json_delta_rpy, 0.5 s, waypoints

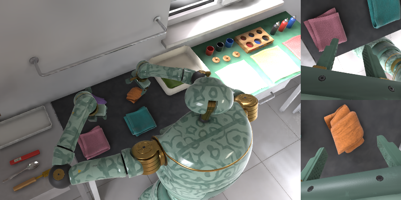R 581 -3 96, 23 7 -97, 94 24 24, 91. L 390 303 279, 14 -26 -95, -54 -83 14, 45. Base. Camera -288 493 1451, 46 -32 -83, -49 -87 6

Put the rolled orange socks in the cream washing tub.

{"right": {"position": {"x": 1.6, "y": 6.5, "z": -10.9}, "rotation": {"roll": 0.2, "pitch": -0.3, "yaw": 0.0}}, "left": {"position": {"x": -0.4, "y": -0.7, "z": -0.1}, "rotation": {"roll": 0.1, "pitch": 0.2, "yaw": -0.8}}, "base": {"forward": 0.0, "left": -0.2, "turn_left": 0.0}}
